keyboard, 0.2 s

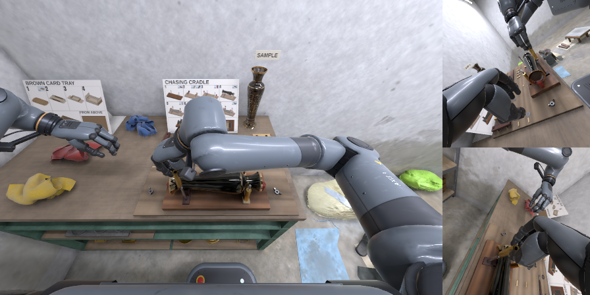R -132 358 236, 1 100 5, -97 0 26, 7, tips 17 33 123, 25 59 124, 6 55 124, -14 43 56. L -386 375 327, 25 97 4, -96 25 -16, 30, tips 17 -24 124, 26 -71 125, 6 -70 124, -13 -40 66. Base. Head 0 47. Camera 601, 0 73 68, 100 0 0

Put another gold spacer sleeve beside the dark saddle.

R> f3 x7
